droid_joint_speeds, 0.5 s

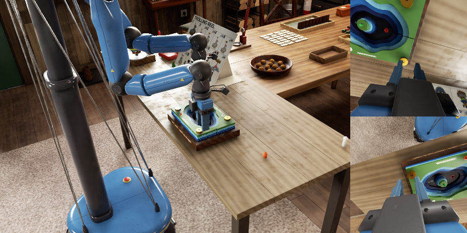R joints 43 -6 116 0 -110 142, 304 -429 105, 0 -1 -100, 9 100 -1, 33. L joints -49 30 67 0 -97 -127, 429 -190 105, 1 0 -100, -6 100 0, 32. Torso joints 777. Base. Camera -193 -1357 830, 32 78 -54, 90 -43 -8

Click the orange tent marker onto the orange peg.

[0.04, 0.56, -0.73, 0.00, 0.16, -0.16, 0.64, 0.10, -0.26, 0.40, -0.01, -0.15, 0.00, 0.66, 0.000, 0.000, 0.000, 0.000]
